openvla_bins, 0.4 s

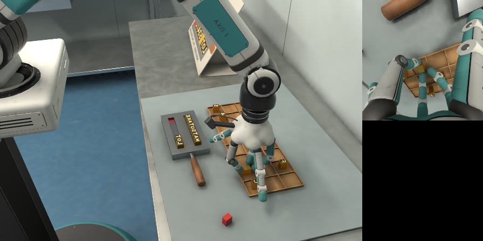R 164 111 855, 0 80 59, 90 -25 35, 24, tips 0 -20 146, 111 -36 131, 12 16 147, -12 16 147, -112 -37 129. Base. Camera 656, -4 -79 -61

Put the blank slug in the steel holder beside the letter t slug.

128 130 130 128 128 128 22 128 130 128 128 128 128 126 125 127 130 126 128 128 128 128 128 128 128
